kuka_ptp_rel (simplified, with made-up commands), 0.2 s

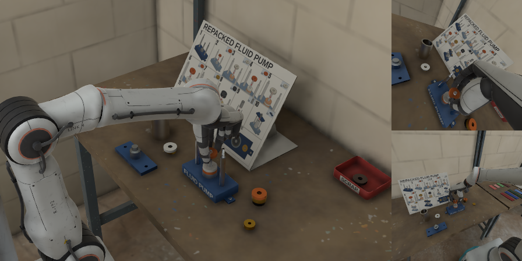R joints -6 -14 123 19 48 -64, 509 141 115, 2 2 -100, 78 63 3, 31, tips 22 40 177, 34 91 178, 9 92 178, -14 61 79, -31 60 72. Torso joints 369. Base. Camera -153 -884 1104, 41 68 -60, 86 -52 0

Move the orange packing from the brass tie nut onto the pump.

PTP_REL {A1 -0.03, A2 0.53, A3 1.13, A4 1.47, A5 -1.68, A6 -0.82}
GRIP(15.7)
